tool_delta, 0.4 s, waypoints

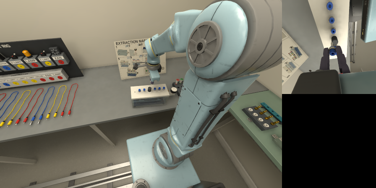R 63 405 429, 1 100 0, 14 0 -99, 17. Base. Head -15 52. Camera 608, 0 79 62, 100 0 0

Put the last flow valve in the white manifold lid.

R410506515500499502495 B500500500
